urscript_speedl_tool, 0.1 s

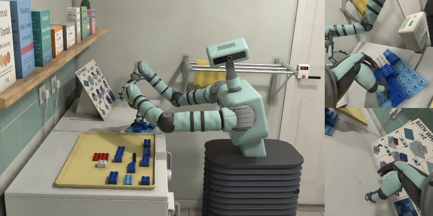R -183 601 2107, 1 100 0, -85 1 -53, 64, tips 13 1 104, 18 78 105, 3 78 105. L -88 636 1786, 0 100 0, -31 0 -95, 16, tips 14 -19 91, 14 -58 92, 5 -38 53. Base. Camera 1527, 1 30 95, 100 -4 0

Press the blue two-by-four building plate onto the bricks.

speedl(in_tool([0.000, 0.000, 0.000, 0.00, 0.00, 0.00]), a=5) # right
rq_move(51) # right
set_thumb([0.000, 0.000, 0.000]) # right
set_index([0.000, 0.000, 0.000]) # right
set_middle([0.000, 0.000, 0.000]) # right
speedl(in_tool([0.003, 0.005, -0.002, 0.00, 0.00, 0.00]), a=5) # left
rq_move(250) # left
set_thumb([0.000, 0.000, 0.000]) # left
set_index([0.000, 0.000, 0.000]) # left
set_middle([0.000, 0.000, 0.000]) # left
set_base([0.000, 0.000, 0.00])
